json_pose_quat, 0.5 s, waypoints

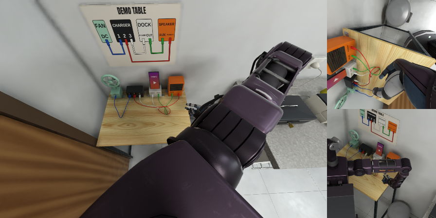R 251 -382 996, 91 41 0, -1 3 -100, 15, tips 13 20 105, 13 58 105, 5 37 62, -8 34 55, -19 34 49. Base. Head -42 60. Camera 98 -48 1560, 37 -33 -87, -67 -74 0
{"arm": {"position": [0.251, -0.382, 0.996], "rotation": [0.601, -0.587, 0.392, -0.376], "gripper": 0.015, "thumb": [0.013, 0.020, 0.105], "index": [0.013, 0.058, 0.105], "middle": [0.005, 0.037, 0.062], "ring": [-0.008, 0.034, 0.055], "little": [-0.019, 0.034, 0.049]}, "base": [0.000, 0.000, 0.000], "head": [-0.741, 1.052]}

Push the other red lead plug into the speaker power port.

{"arm": {"position": [0.246, -0.378, 0.999], "rotation": [0.603, -0.587, 0.390, -0.375], "gripper": 0.014, "middle": [0.005, 0.036, 0.062], "ring": [-0.009, 0.034, 0.055], "little": [-0.018, 0.034, 0.049]}, "head": [-0.739, 1.051]}
